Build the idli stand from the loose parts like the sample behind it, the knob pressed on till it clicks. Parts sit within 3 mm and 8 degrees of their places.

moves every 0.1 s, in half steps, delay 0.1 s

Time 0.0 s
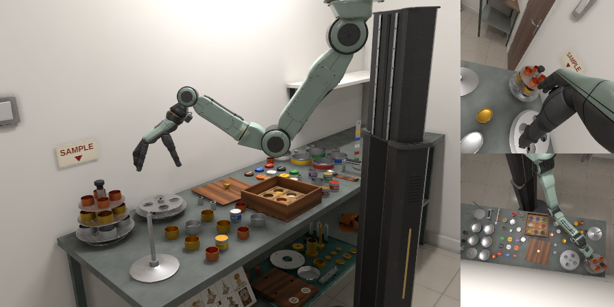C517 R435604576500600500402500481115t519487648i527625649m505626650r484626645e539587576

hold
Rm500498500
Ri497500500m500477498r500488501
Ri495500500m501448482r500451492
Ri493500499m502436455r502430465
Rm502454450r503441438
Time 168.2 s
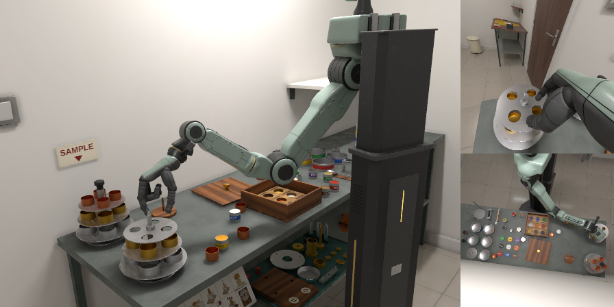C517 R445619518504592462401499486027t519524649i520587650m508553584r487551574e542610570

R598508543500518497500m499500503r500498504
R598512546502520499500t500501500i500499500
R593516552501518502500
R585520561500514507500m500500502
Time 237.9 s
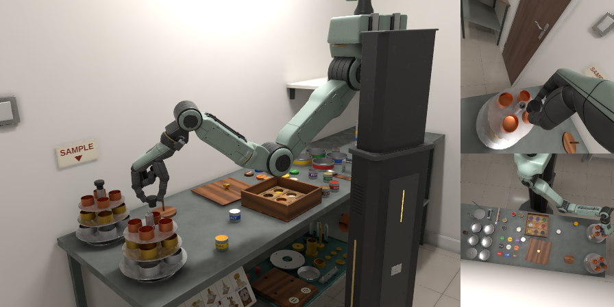C517 R441608510501600500400501507015t519532648i520578650m508554576r487552567e535594550

hold
hold
hold
hold
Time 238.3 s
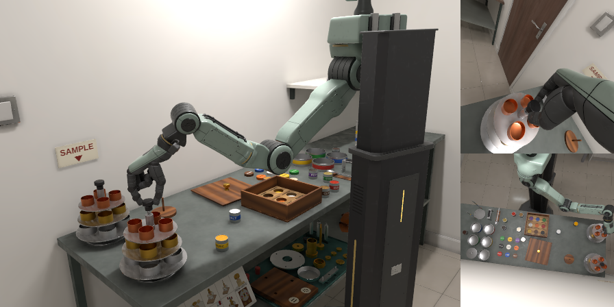C517 R440608507500600500401500511015t519532648i520578650m508554576r487552567e534592547

hold
hold
R498502504
R496504505
R497506502
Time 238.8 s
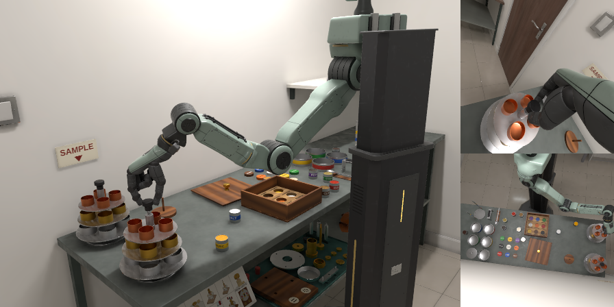C517 R439608507500600500401500511015t519532648i520578650m508554576r487552567e534592547

R500508500
R500510500
R500510500
hold
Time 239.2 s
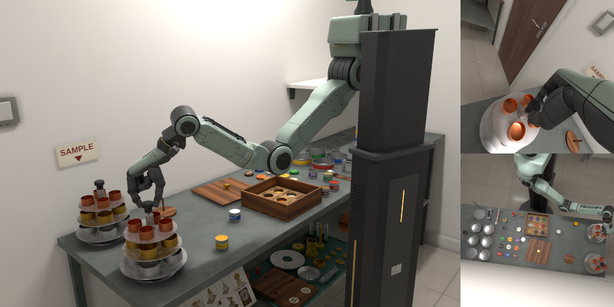C517 R439610507500600500401500511015t519532648i520578650m508554576r487552567e535593548

hold
R500500500
hold
hold
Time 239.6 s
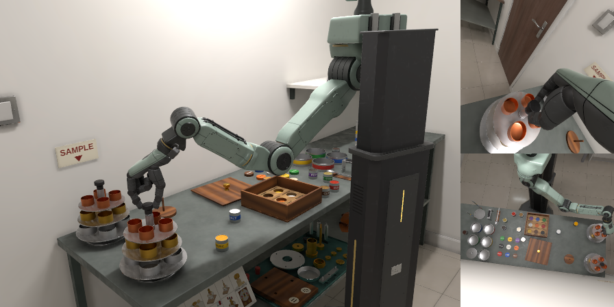C517 R439611507500600500401500511015t519532648i520578650m508554576r487552567e535593548

R500504500t502523494i504477492m500500501
R498510501t503529491i505471489
R498512501t503530490i505471488
R500514500t504531490i505471489m500500499
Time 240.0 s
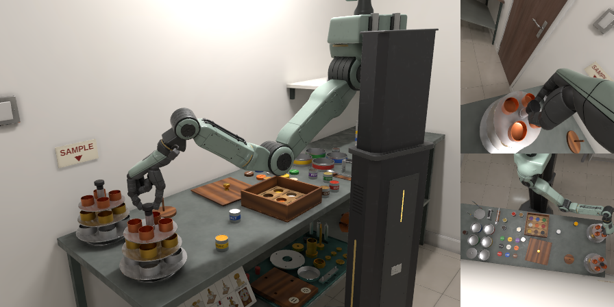C517 R439612507500600500401500511014t519532649i521577650m508554576r487552567e535594548

R498518501
R498522501
R500528500
R498532501
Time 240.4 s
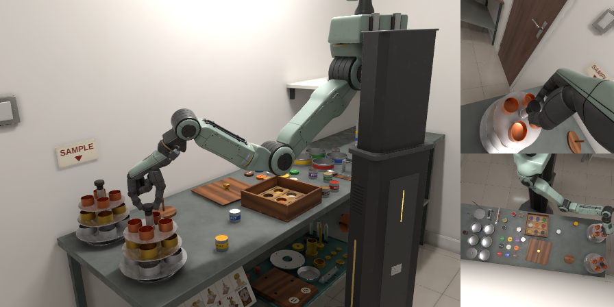C517 R439612507499600499401499511014t519532649i521577650m508554576r487552567e535594548

hold
hold
hold
R498536501
R498540501
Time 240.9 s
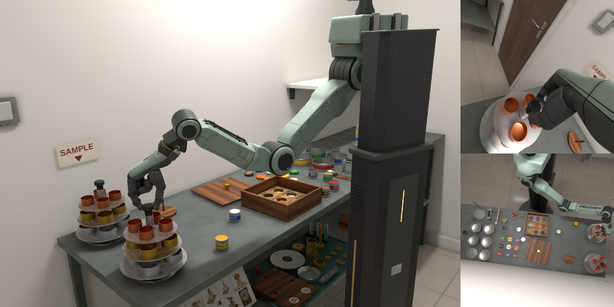C517 R439612507499600499401499511014t519532648i521577650m508554575r487552567e535594548

R498544501
R498546501
R498546501
hold
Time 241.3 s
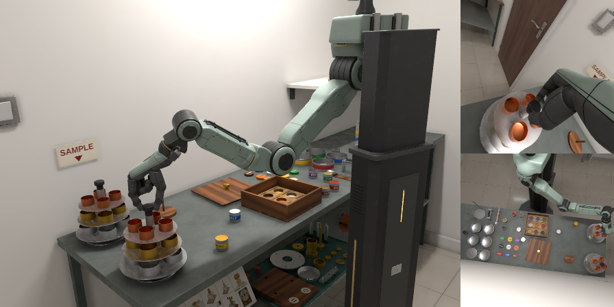C517 R439613507498600499401498511014t518532648i521577649m508554575r487552567e536594548

hold
R498536501t503527492i504475492
R498528501t503524493i504478493
R498518501t503522494i503480494
R498508501t503521495i503481495
R498500501t503520495i503482495
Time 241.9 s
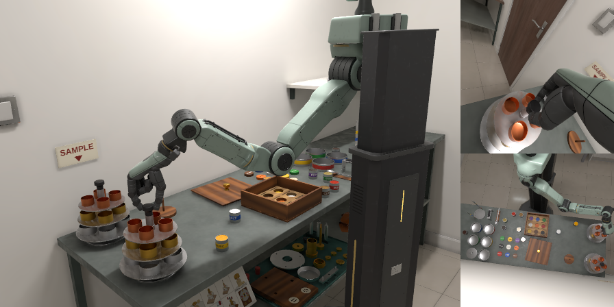C517 R439612507499600499401499511014t518532648i521577650m508554575r487552567e535594548

R498496501t503519495i503483495
R498496501t502519495i502484495
Rt502518495
Rt502518496
hold
Ri502485496
R501496502i502486496
hold
R500500500
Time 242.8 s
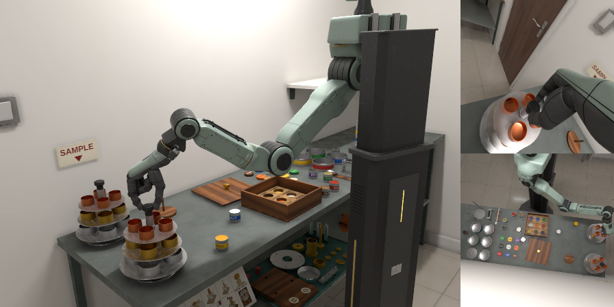C517 R439612507500600500401500511015t519531649i521577650m508554575r487552567e535594548

hold
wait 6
Rt501517496
R500498500t501508498i501493498
R500496503497500500500t501500500i500501500
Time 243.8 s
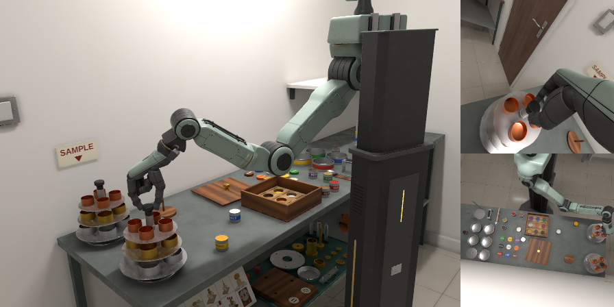C517 R439612507500600500401500511015t518531649i521577650m508554575r487552567e535594548

Rt500499500
hold
R500496500t500500499i500501500
R500492500t500499500i500502500
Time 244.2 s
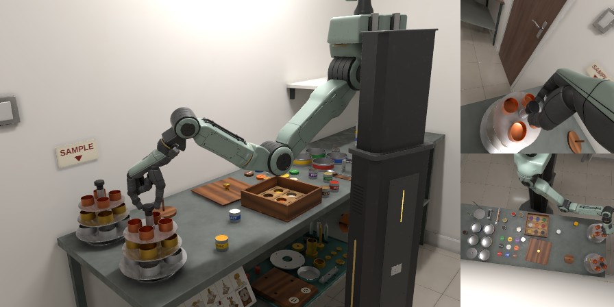C517 R439611507500600499401500511018t519529649i520578650m508554575r487552567e535594548

R500474500t500495500i499506500m500500501r500499501
R500462497503500500500t500493500i499509500m500499506r500498506
R501476482514494499500t501492500i499510500m500498509r500497508
R503504465528488497500t501491500i500511500m500498509r500497508
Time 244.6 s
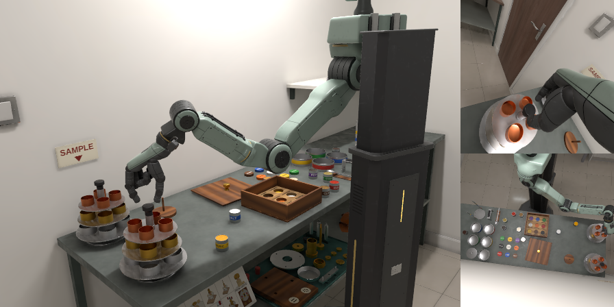C517 R439606507500600501401500510027t519524649i520586650m509553579r487550571e534591547

R503524458533488497500i500509500m499500507r500499506
R502534463534488499500m499500505r500500504
R501540472533486500500
R502542476530486503500m500500502
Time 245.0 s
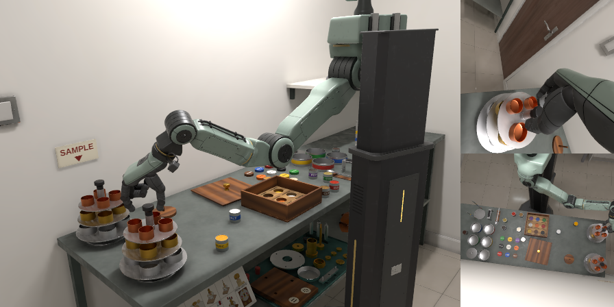C517 R439611499501597526400501500038t519517649i519596650m508552588r487549579e534584538

R502538483522490503500r500500501
R503530490514494502500
R500516497508496501500
R500506500
